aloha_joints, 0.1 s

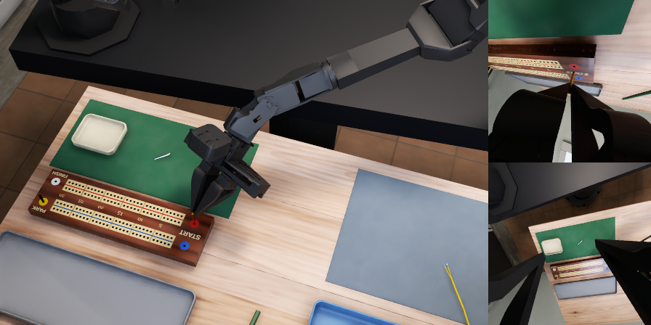R joints 48 -1 79 0 103 51, 289 -213 1116, -3 -2 -100, 4 100 -2, 66. L joints 59 53 50 -39 36 53, 493 -98 907, 68 -41 -61, 50 87 -3, 3. Camera 932 112 1754, -53 -15 -83, -24 97 -3
[1.023, 0.917, 0.864, -0.676, 0.623, 0.921, 0.05, 0.840, -0.011, 1.384, 0.006, 1.801, 0.884, 1.00]

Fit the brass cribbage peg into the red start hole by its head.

[1.024, 0.919, 0.870, -0.687, 0.617, 0.931, 0.00, 0.840, -0.011, 1.384, 0.006, 1.801, 0.884, 1.00]
